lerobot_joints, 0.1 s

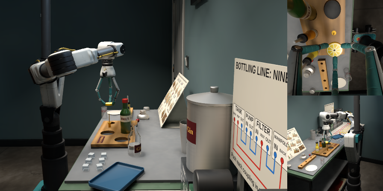R joints 114 58 -93 120 -75 96 95, 399 -186 162, 0 1 -100, -84 54 1, 41, tips 0 -28 198, 22 13 198, -23 13 199. Torso joints 296. Base. Camera 616 -1605 481, -2 98 -19, 100 2 -2
{"j1.pos": 113.5, "j2.pos": 58.1, "j3.pos": -93.1, "j4.pos": 119.7, "j5.pos": -74.7, "j6.pos": 96.0, "j7.pos": 94.8, "grip.pos": 23, "thumb_x.pos": 0.0, "thumb_y.pos": -28.0, "thumb_z.pos": 198.4, "index_x.pos": 22.2, "index_y.pos": 12.9, "index_z.pos": 198.0, "middle_x.pos": -23.0, "middle_y.pos": 13.2, "middle_z.pos": 198.7, "t1.pos": 296.1, "forward.pos": 0.0, "left.pos": 0.0, "turn_left.pos": 0.0}

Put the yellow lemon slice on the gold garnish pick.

{"j1.pos": 112.0, "j2.pos": 63.0, "j3.pos": -93.5, "j4.pos": 119.6, "j5.pos": -77.3, "j6.pos": 96.7, "j7.pos": 89.8, "grip.pos": 15, "thumb_x.pos": 0.0, "thumb_y.pos": -13.0, "thumb_z.pos": 194.6, "index_x.pos": 4.2, "index_y.pos": 2.9, "index_z.pos": 193.0, "middle_x.pos": -3.6, "middle_y.pos": -0.1, "middle_z.pos": 191.7, "t1.pos": 296.1, "forward.pos": 0.0, "left.pos": 0.0, "turn_left.pos": 0.0}
